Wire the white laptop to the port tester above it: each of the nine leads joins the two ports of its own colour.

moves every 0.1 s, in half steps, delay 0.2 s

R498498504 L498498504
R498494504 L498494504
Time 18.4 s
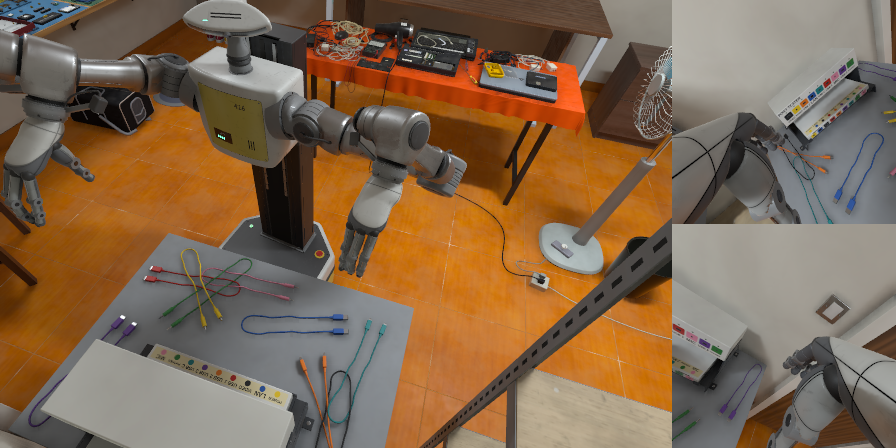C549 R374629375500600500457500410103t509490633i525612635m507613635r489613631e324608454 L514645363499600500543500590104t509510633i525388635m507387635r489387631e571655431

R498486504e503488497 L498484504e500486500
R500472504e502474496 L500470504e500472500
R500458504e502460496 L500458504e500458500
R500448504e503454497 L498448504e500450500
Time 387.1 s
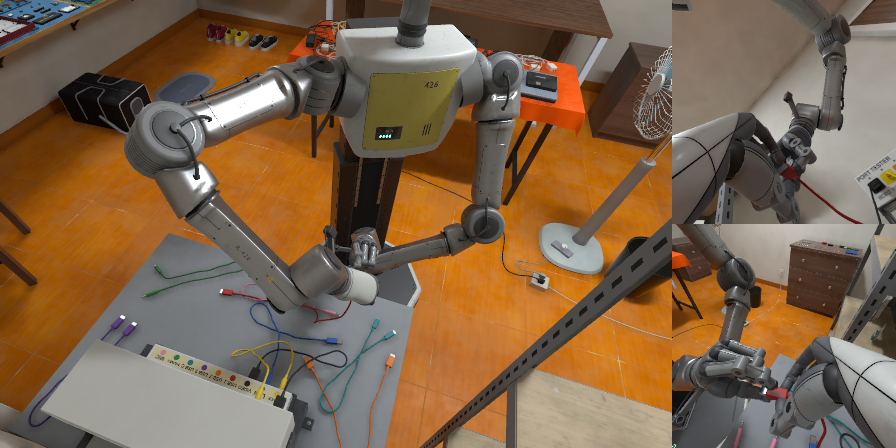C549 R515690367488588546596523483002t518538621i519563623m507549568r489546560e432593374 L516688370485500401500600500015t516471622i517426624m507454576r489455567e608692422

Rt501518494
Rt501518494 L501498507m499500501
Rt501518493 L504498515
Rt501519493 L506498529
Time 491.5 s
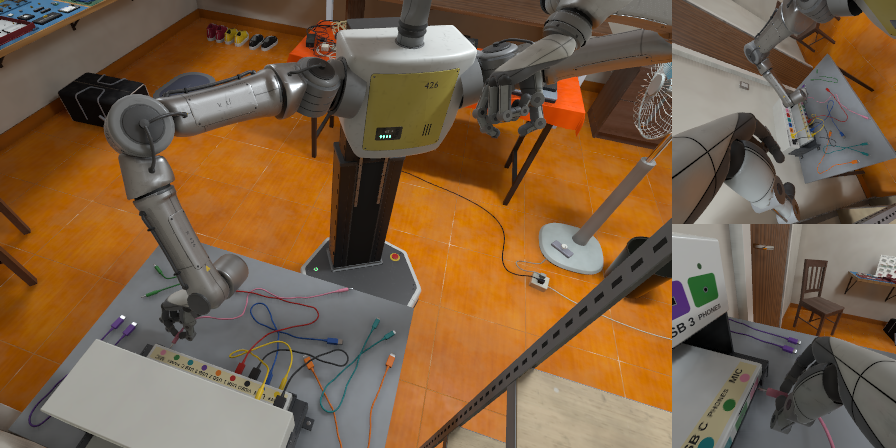C549 R411716345487589457407504538000t518541622i519562624m507548568r489546560e414599390 L571587378510586451599492507016t516472622i518426623m507453580r489456571e673563426

R500498496500498500500t503506498
Rt503506498
Rt503506498
Rt503506498
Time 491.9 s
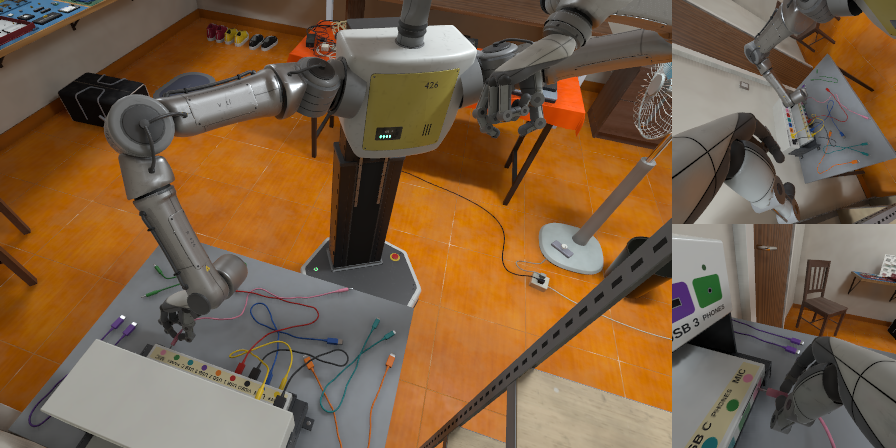C549 R411716344487589457407504536000t518541622i519562624m507548568r489546560e414599390 L571587378510586451599492507016t516472622i518426623m507453580r489456571e673563426

Rt503506498
Rt503506498
R500496500t503507498i502491496
Rt503507497
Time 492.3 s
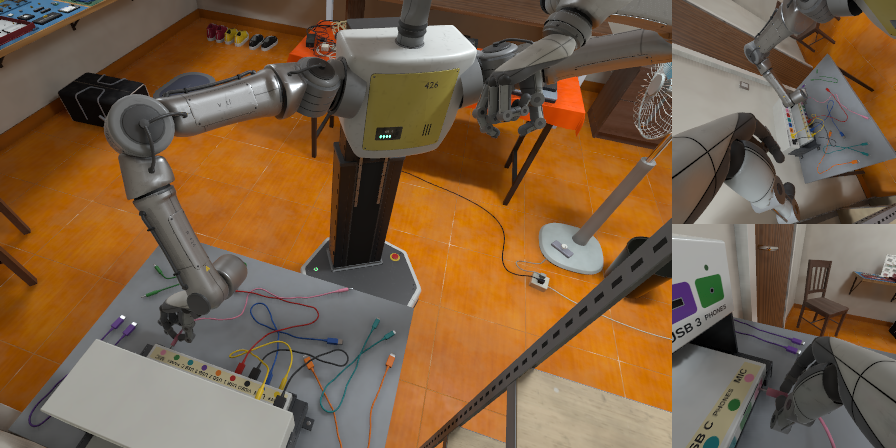C549 R411716344487589457407504536000t518541622i519562624m507548568r489546560e414599390 L571587378510586451599492507016t516472622i518426623m507453580r489456571e673563426

R499498497t503507497
R499498497t503508497i501491495
Rt503507498
R501496498t503509497i502489495
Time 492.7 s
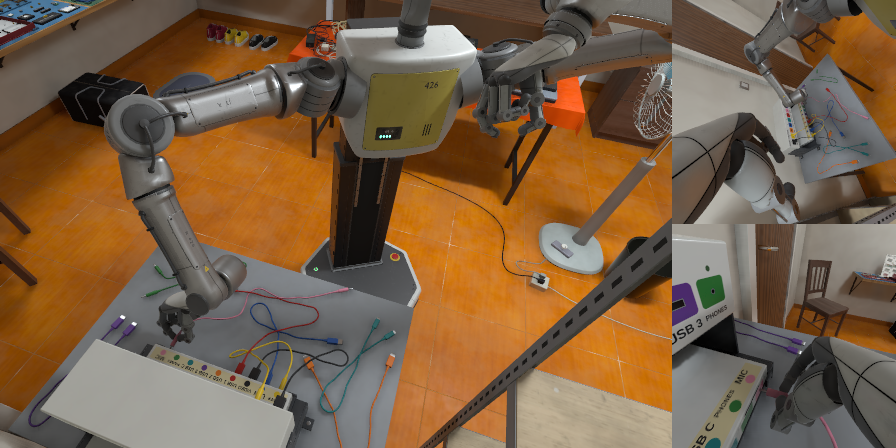C549 R411716344487589457407504536000t518541622i519561624m507548568r489546560e414599390 L571587378510586450599492507016t516472622i518426623m507453580r489456571e673563426

Rt503512496i502488494
Rt504513495i503486493
Rt503515494i503484491
R501498498t505523489i505477485r500500501
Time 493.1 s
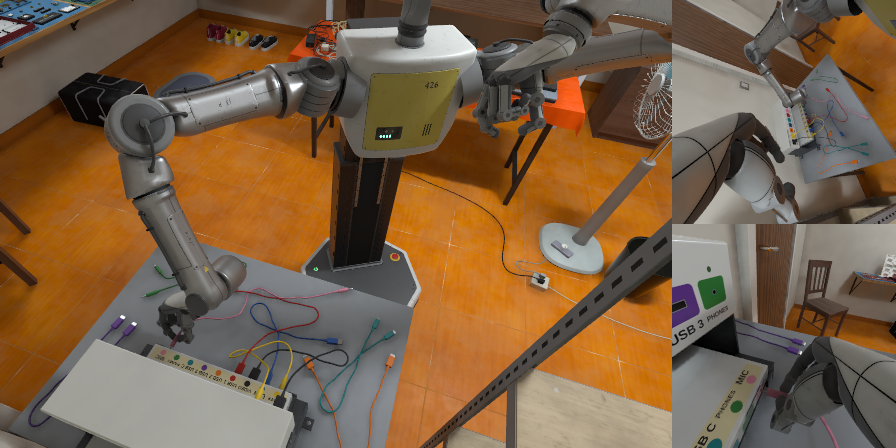C549 R411716343487589457407504536000t518541622i519561624m507548568r489546560e414599390 L571587378510586450599492507016t516472622i518426623m507453580r489456571e673563426

R501500494t505528485i504472479
R500500491t505528485
R498500490i506473481
R499498493t505529484e509500489
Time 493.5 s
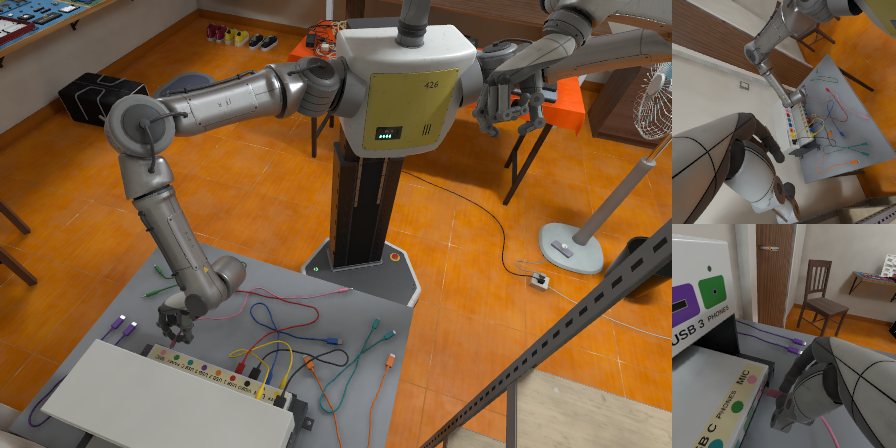C549 R411716343487589457407504536000t518542622i519560623m507548568r489546561e415599390 L571587378510586450599492507016t516472622i518426623m507453580r489456571e673563426

R498498490t505529485
R497498488
R495498487
R495500487
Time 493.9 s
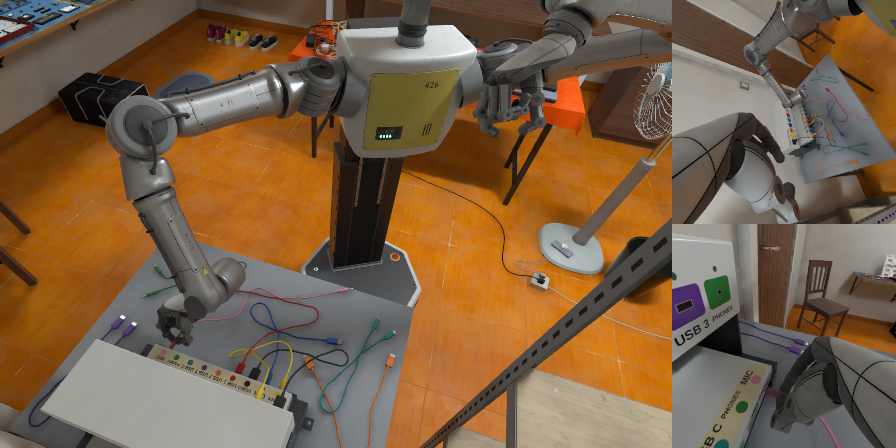C549 R410716342487589457407504536000t518542621i519560623m507548568r489546561e416599389 L571587378510586450599492507016t516472622i518426623m507453580r489456571e673563426

R497500488 L500500500
R498500495
R501496503
hold
